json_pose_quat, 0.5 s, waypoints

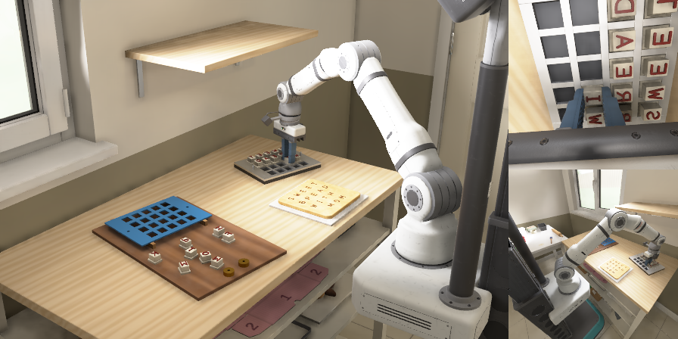R 634 -288 33, 0 0 -100, 94 -35 0, 22. Base. Camera -370 1370 834, 52 -76 -40, -82 -57 0
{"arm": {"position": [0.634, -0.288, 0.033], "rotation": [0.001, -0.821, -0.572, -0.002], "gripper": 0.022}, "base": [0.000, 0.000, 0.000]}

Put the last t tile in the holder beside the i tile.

{"arm": {"position": [0.634, -0.288, 0.037], "rotation": [0.002, -0.821, -0.572, -0.002], "gripper": 0.037}}
